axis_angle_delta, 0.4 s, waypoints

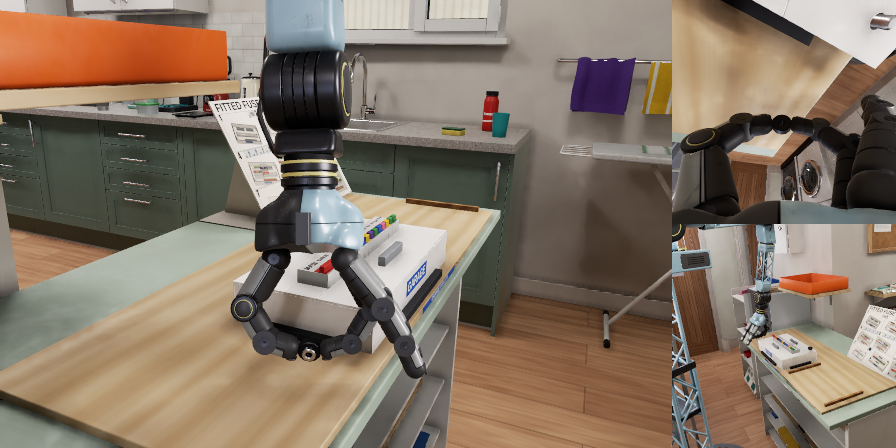R 570 51 53, -2 27 -96, -99 14 5, 20, tips 0 -26 158, 30 106 171, 0 18 160, -30 106 171. Camera 584 564 352, -7 -96 -29, -100 7 2

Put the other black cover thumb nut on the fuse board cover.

position: 0.3 -0.3 1.0; rotation: -0.85 0.02 -0.52 8.6; gripper: 0.5; thumb: 0.0 0.2 -0.1; index: 0.0 0.0 0.0; middle: 0.0 -0.5 -0.2; ring: 0.0 0.0 0.0
